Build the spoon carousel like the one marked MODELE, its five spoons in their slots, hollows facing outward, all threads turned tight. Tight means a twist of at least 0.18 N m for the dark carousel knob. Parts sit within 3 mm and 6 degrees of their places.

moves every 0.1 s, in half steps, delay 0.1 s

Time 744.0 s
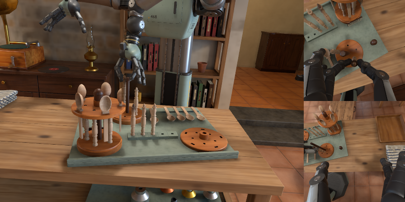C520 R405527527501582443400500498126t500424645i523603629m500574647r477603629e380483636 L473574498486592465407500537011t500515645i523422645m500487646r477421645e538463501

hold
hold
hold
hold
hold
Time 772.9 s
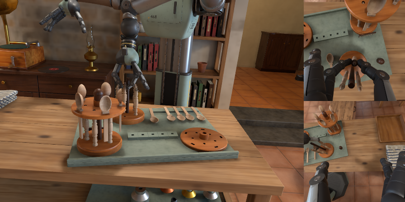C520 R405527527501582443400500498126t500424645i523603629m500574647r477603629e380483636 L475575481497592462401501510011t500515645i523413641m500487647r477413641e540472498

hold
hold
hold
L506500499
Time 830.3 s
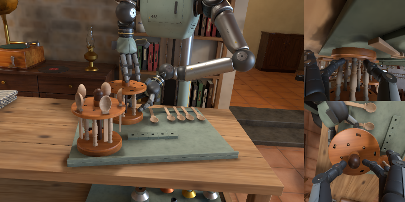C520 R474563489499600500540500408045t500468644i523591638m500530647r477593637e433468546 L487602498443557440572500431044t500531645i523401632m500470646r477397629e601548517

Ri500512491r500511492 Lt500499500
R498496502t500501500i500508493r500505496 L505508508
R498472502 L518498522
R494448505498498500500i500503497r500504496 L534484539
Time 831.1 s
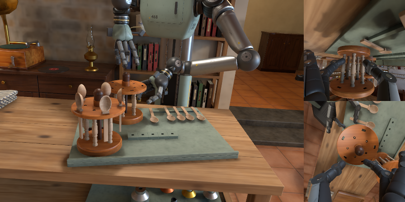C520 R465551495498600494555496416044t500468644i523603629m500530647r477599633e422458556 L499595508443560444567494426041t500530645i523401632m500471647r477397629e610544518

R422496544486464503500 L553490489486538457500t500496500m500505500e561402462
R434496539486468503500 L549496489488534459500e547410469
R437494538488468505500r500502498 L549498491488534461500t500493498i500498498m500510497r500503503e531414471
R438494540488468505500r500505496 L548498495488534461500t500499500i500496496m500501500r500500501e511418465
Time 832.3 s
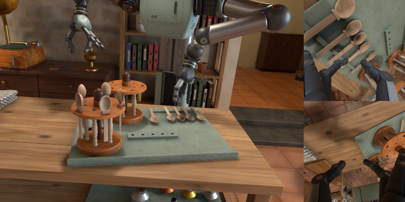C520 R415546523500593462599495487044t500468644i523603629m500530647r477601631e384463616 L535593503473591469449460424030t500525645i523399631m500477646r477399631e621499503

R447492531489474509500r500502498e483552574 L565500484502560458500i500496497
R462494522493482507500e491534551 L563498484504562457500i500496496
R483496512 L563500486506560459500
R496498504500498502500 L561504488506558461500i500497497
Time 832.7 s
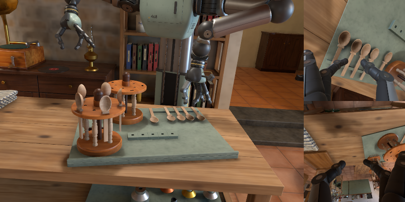C520 R406545528502591458600499501044t500468644i523603629m500530647r477603629e381471628 L548593500491598480411483457031t500525645i523400632m500477646r477399631e622494503

L553512491505550467500i500498498
L539520492504538476500
L520530500503520486500
R502498502 L506532503
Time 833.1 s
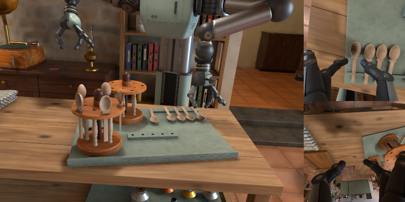C520 R406545527501591458600499501044t500468644i523603629m500530647r477603629e381471628 L557598498504599484401501484031t500525645i523401633m500477646r477399631e619494501

L500520502i500498498
hold
hold
Li500495496
hold
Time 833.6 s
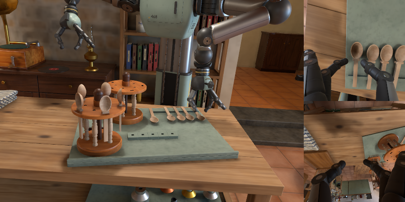C520 R406545527501591458600499501044t500468644i523603629m500530647r477603629e381471628 L557601498504599484401501484031t500525645i523403634m500477646r477399631e618496501

hold
R502498502
L502498500i500498498
hold
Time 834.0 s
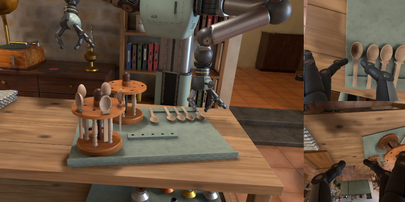C520 R406545527501591458600499501044t500468644i523603629m500530647r477603629e381471628 L557600498504599484401501484031t500525645i523399631m500477646r477399631e619496501

R502498502
Li500498498
L500504502i500497497
L496514502498498502500
L496524504496496502500
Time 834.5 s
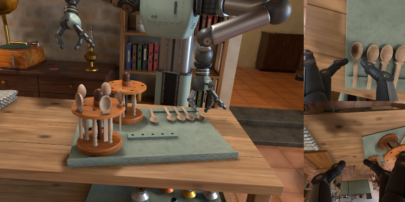C520 R406545527501591458600499501044t500468644i523603629m500530647r477603629e381471628 L557603498503599483401500483031t500525645i523399631m500477646r477399631e618497501

L500524504
L502518502
L502510502500500502500
L504506502
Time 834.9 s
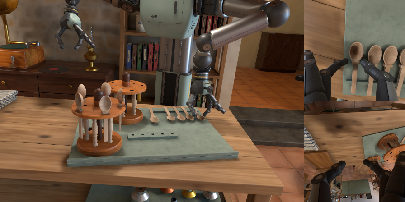C520 R406545527501591458600499501044t500468644i523603629m500530647r477603629e381471628 L557606498503598483402500482031t500525645i523399631m500477646r477399631e618499501

L506502503
L506500503
L506498503
hold
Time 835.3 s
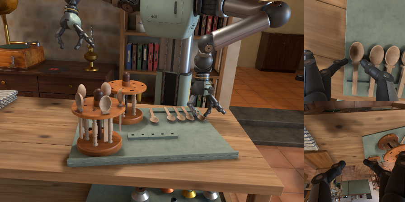C520 R406545527501591458600499501044t500468644i523603629m500530647r477603629e381471628 L558607499503598483402499482031t500525645i523399631m500477646r477399631e619499502

hold
hold
L500494500
L498490500
L498490502
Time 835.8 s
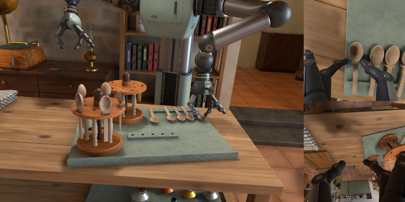C520 R406545527501591458600499501044t500468644i523603629m500530647r477603629e381471628 L558605499503598483402500482031t500525645i523399631m500477646r477399631e619499502

L498492502
hold
hold
hold
L500500502500496500500
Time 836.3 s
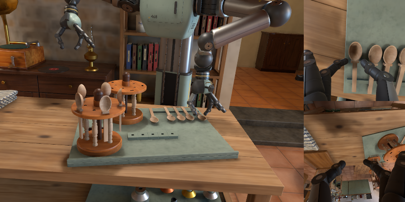C520 R406545527501591458600499501044t500468644i523603629m500530647r477603629e381471628 L557605499503598483402499482031t500525645i523399631m500477646r477399631e619498502

L500500502500492498500
L500502502500492498500
L500506500
L500508502
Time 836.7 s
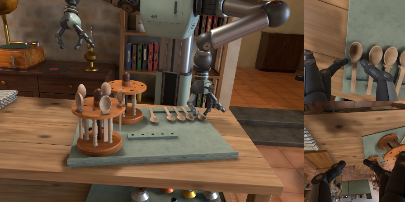C520 R406545527501591458600499501044t500468644i523603629m500530647r477603629e381471628 L557605499504598483403500477031t500525645i523399631m500477646r477399631e617499501

L502510502
L502510502
L502510502
L502498502
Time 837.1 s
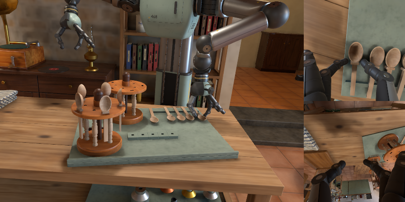C520 R406545527501591458600499501044t500468644i523603629m500530647r477603629e381471628 L557607498504598483403500477030t500524645i523399631m500477646r477399631e617500501

L502498502
hold
hold
hold
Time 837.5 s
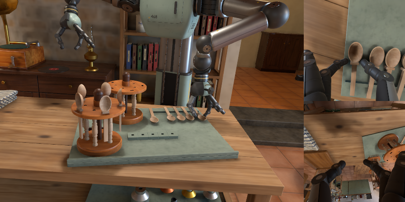C520 R406545527501591458600499501044t500468644i523603629m500530647r477603629e381471628 L557607498504598483403500477030t500525645i523400631m500477646r477399631e617500501

hold
Lt500499500i500498498m500501500
Lt500495500m500504500
hold
Lt500495500m500504500
Lt500495500m500505500
Lt500495500
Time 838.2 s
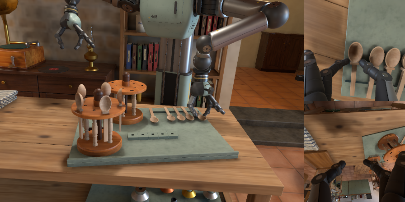C520 R406545527501591458600499501044t500468644i523603629m500530647r477603629e381471628 L557607498504598483403500477022t500521645i523400632m500481646r477399631e617500501

Lm500505500
Lt500498499m500504499r500499499
Lt500495498i500500499m500509497r500501501
Lt500493497i500504503m500511495r500505504
Li500506505r500507506
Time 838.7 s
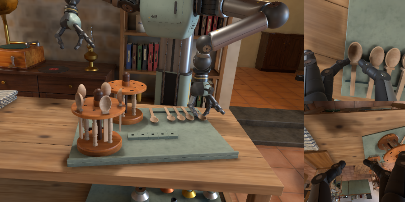C520 R406545527501591458600499501044t500468644i523603629m500530647r477603629e381471628 L557607498504598483403500477018t500518645i523405635m500483646r477402633e617500501

L500494502t500492497i500506504m500512496r500508506
L500490502i500504503m500511496r500506505
L502482502t500495499m500508498r500506504
L502476502t500497499i500502501m500505499r500502502
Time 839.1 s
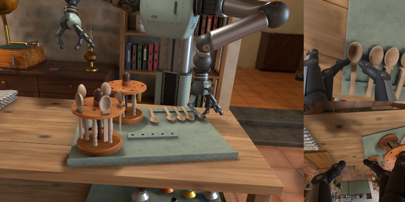C520 R406545527501591458600499501044t500468644i523603629m500530647r477603629e381471628 L557605499504598483403501477018t500518645i523409639m500483646r477409638e618499501

L500474500i500498498r500498499
L502476500i500496497r500494496
L502486502i500499499m500506498r500495496
hold
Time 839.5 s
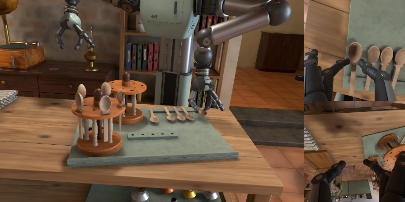C520 R406545527501591458600499501044t500468644i523603629m500530647r477603629e381471628 L557601499504598483403500477018t500518645i523407637m500482647r477407637e619497501

hold
L490482501500488500500r500501500
L478468502500472500500r500503502e457472474
L464464502502456498500e424452459
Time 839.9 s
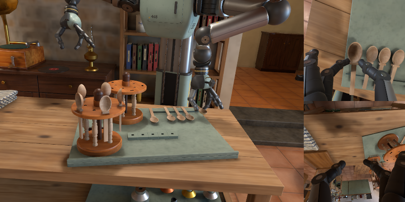C520 R407545527501591458600499501044t500468644i523603629m500530647r477603629e381471628 L555597499506599484405500468018t500518645i523410639m500482647r477407637e614494499

L454466501504444496500t500496499i500501500m500507498r500503502e399442458
L448466501502436496500t500495498i500503501m500508497r500504503e394440464
L450468501500434496500t500494498i500504503m500510496r500505503e397442476
L450468503499432494500t500493498i500506503m500511496r500506503e404448483
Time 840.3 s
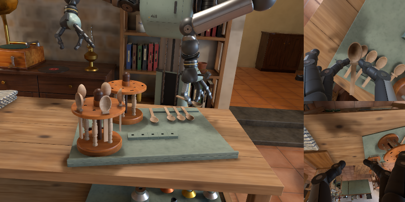C520 R406545527501591458600499501044t500468644i523603629m500530647r477603629e381471628 L544591499515598491429504429018t500518645i523412640m500483646r477411640e593481491

L450466503497434492500i500506503m500511496r500505503e409456491
L450468503495434492500t500492498i500505503m500512496r500505503e411462499
L450468503493436491500i500505503r500506503e414460504
L450468503493436489500r500504502e416460508
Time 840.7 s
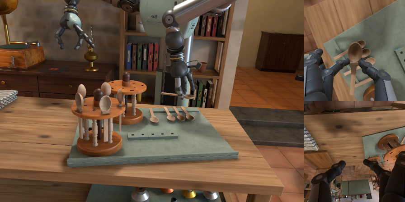C520 R406545527501591458600499501044t500468644i523603629m500530647r477603629e381471628 L533583499525597498473506404017t500518645i523418643m500483646r477418643e573472491

L450470503493438489500e423472512
L448472501491442491500r500503501e425476515
L448476499491454491500e429480517
L453484497495474494500e443494514
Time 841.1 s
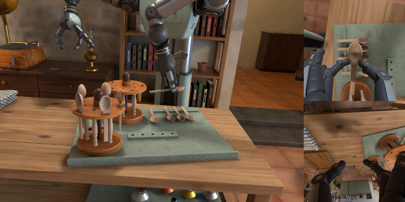C520 R406545527501591458600499501044t500468644i523603629m500530647r477603629e381471628 L520577499533594506517500401017t500518645i523421645m500483646r477422645e556466494

L463492496500490498500e457494512
L481498496t500495498m500508497r500499500e471490511
L496498498t500497499i500497498m500505499r500495498e488496505
Li500494496r500492496
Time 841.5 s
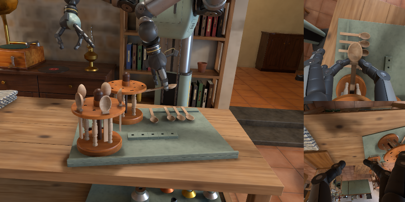C520 R406545527501591458600499501044t500468644i523603629m500530647r477603629e381471628 L515576498534594507520500402018t500518645i523420644m500482647r477420644e550464496

L504500502498500502500i500492495r500492496
Li500492496m500506498r500493496
hold
L502498502i500497498r500497498
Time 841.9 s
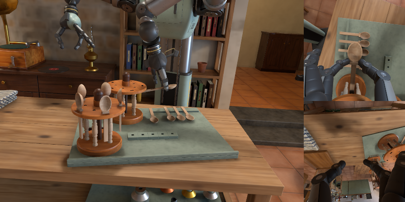C520 R406545527501591458600499501044t500468644i523603629m500530647r477603629e381471628 L516577498533594506520500402018t500518645i523412640m500482647r477413640e551464496

hold
L504498502
L506498501
hold
hold
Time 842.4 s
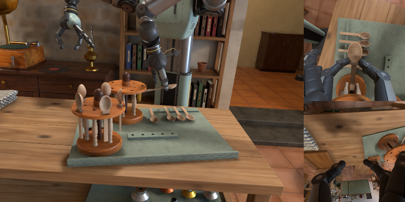C520 R406545527501591458600499501044t500468644i523603629m500530647r477603629e381471628 L516576498533594506520500402018t500518645i523411639m500482647r477411639e551464496

hold
L496478496499500508500
L489456493498500516500
L487446493495500533500
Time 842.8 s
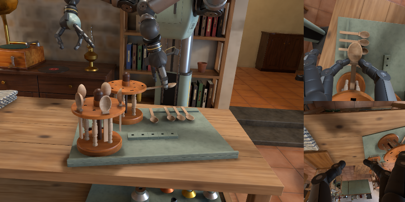C520 R406545527501591458600499501044t500468644i523603629m500530647r477603629e381471628 L514572497527596505520500402018t500518645i523411639m500482647r477411639e556461496

L483446496492502545500
L478448496491502551500i500499500m500507498r500499500
L467456495489500553500
L457468492489500553500m500506498e595514503
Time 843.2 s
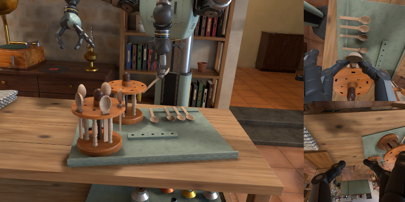C520 R406545527501591458600499501044t500468644i523603629m500530647r477603629e381471628 L506560496486599497519500402018t500518645i523410638m500482647r477410639e581458495

L453478493491500549500r500500499
L461488494494500541500m500507498r500498499
L474490497495502531500t500495498i500502501m500508497r500500499
L492472499t500497499i500501501m500506498r500501501
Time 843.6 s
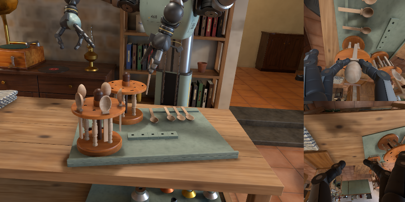C520 R406545527501591458600499501044t500468644i523603629m500530647r477603629e381471628 L498557494460591492519500402018t500518645i523411639m500483647r477409638e595463496

L508448503499500506500r500500499
L513422505r500501500e524462522
L506406503500498500500
L487402495502492496500t500496499i500499499m500507498
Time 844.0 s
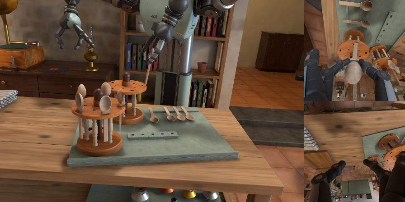C520 R406545527501591458600499501044t500468644i523603629m500530647r477603629e381471628 L499539494459591491520500402018t500518645i523411639m500483647r477411639e601456500

L466414485505482493500t500495498i500500499m500508497r500501501
L435444472509470489500i500501500r500502502
L410474463509458485500i500504502r500503502e361460498
L397494458509454485500r500504502e342472504
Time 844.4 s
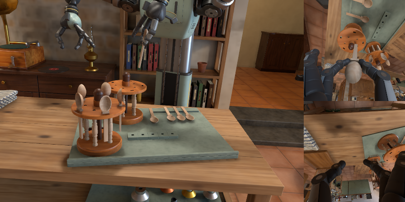C520 R406545527501591458600499501044t500468644i523603629m500530647r477603629e381471627 L483529487470595489544503410018t500518645i523413640m500483646r477413640e581446501

L402500460507454485500t500496499i500502502m500507498r500502501
L410512465505456485500i500499500m500506498r500499499
L423530469503460488500t500495499i500499500m500507498r500498499
L456554478501474494500t500494498i500501500m500509497r500500501
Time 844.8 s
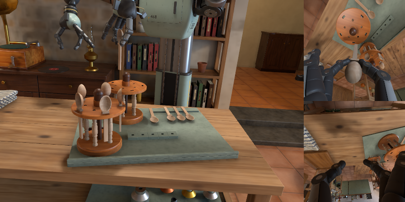C520 R406545527501591458600499501044t500468644i523603629m500530647r477603629e381471628 L466533479484598487568501427018t500519645i523413641m500483647r477413640e549447504

L485572489i500502501m500510497r500503502
L502564496498498502500t500493497i500503502m500511496r500506503
L506548499t500494498i500505503m500509497r500503501
L504524502t500497499i500503501m500505498r500501500
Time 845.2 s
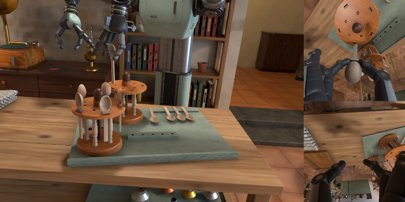C520 R406545527501591458600499501044t500468644i523603629m500530647r477603629e381471627 L463546478485598486572501430017t500518645i523415642m500483647r477418643e544456502

L502506504i500499499m500506498r500497498
Li500495497r500495497
Li500494497r500495497
hold
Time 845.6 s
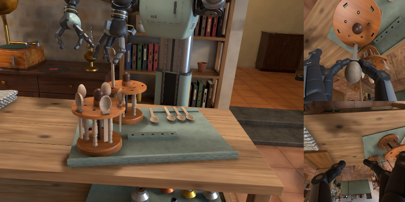C520 R406545528501591458600499501044t500468644i523603629m500530647r477603629e381471628 L463547478485598486571501430018t500518645i523413641m500483647r477414640e544456501

L504498500506504503500i500497498r500497498
L502500498511506507500
L500504498
L502508502502500504500
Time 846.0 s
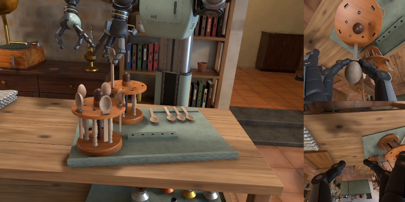C520 R406545527501591458600499501044t500468644i523603629m500530647r477603629e381471628 L463548477482598491569506428018t500518645i523411639m500483647r477411639e546458500

L502508504
L502506502
L502504502
hold
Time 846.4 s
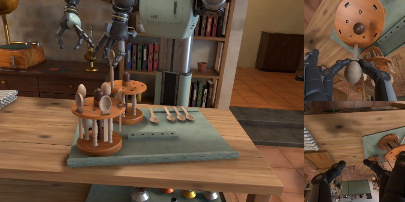C520 R406545527501591458600499501044t500468644i523603629m500530647r477603629e381471628 L463550478481598491570507429018t500518645i523411639m500483647r477411639e547459499

hold
hold
L504520502
L504542502e487522495
L502556502e485528495
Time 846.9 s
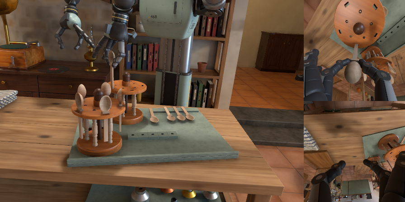C520 R406545527501591458600499501044t500468644i523603629m500530647r477603629e381471628 L463553478481598491570507429018t500518645i523411639m500483647r477411639e546461499

L502558502
L504554502
L502546502500502500500
L504538502
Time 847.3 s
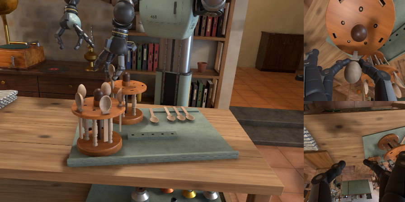C520 R406545527501591458600499501044t500468644i523603629m500530647r477603629e381471628 L463565478481598491570507429018t500518645i523411639m500483647r477411639e544468497

L502528502
L502514504
hold
hold
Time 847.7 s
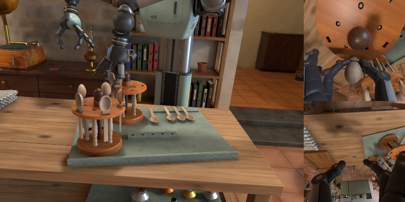C520 R406545527501591458600499501044t500468644i523603629m500530647r477603629e381471628 L463571478482598491569506428018t500519645i523411639m500483646r477411639e544470497

hold
Lt500498499m500503499
Lt500499500m500499500
Lt500501500
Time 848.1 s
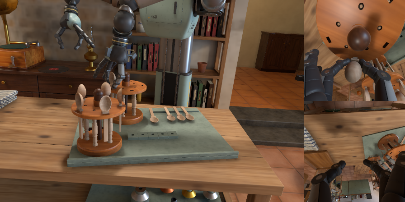C520 R406545527501591458600499501044t500468644i523603629m500530647r477603629e381471628 L463571478482598491569507428019t500519645i523411639m500483647r477411639e544470497

Lm500499500
Lt500501500m500499500
Lt500502500m500499500
Lt500505500i500499499m500495500r500499500
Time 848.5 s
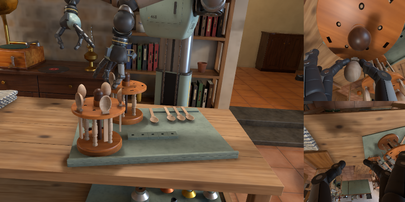C520 R406545527501591458600499501044t500468644i523603629m500530647r477603629e381471628 L463571478481598491569507428022t500521645i523411639m500481647r477411639e544470497

Lt500509500i500493495m500492500r500493496
Lt500509500i500490493m500491500r500491494
Lm500493500r500491493
Li500493495r500493494
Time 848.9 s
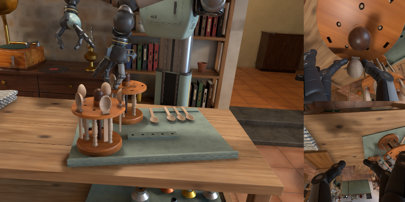C520 R406545527501591458600499501044t500468644i523603629m500530647r477603629e381471628 L463571478481598491569507428037t500528645i523404634m500474647r477404635e544470497

Li500496496r500495496
hold
Li500499499
L502482500
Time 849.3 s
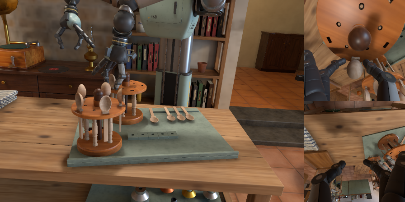C520 R406545527501591458600499501044t500468644i523603629m500530647r477603629e381471628 L463571478481598491569507428042t500531645i523401632m500471647r477397629e544470497

L502456496i500498498
L503432494i500496496
L508420495e505454512
L524422502500514498500t500496500i500496497m500504500e519448510
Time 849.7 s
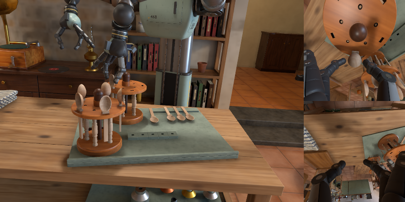C520 R406545527501591458600499501044t500468644i523603629m500530647r477603629e381471628 L463558477481598491569507428042t500531645i523401632m500471647r477398629e546463498

L555436511499536494500t500497499m500503499
L584458520499552490500t500494498i500499499m500508498r500501501
L601480524499560490500t500497500i500499499m500502500r500500499
L605494528501562490500t500498500m500502500
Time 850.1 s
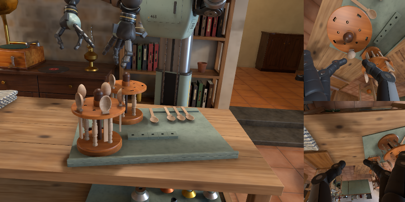C520 R406545527501591458600499501044t500468644i523603629m500530647r477603629e381471628 L479548480484599496539502408032t500526644i523399630m500477646r477398630e560453498

L605500530501562490500t500496499i500502502m500505499r500501501e573474505
L605500530501564492500t500501500i500499499m500499500r500498498e571474509
L603500530501564492500t500497499i500501500m500504499
L597514527503566494500t500500501i500499499m500498501r500496497
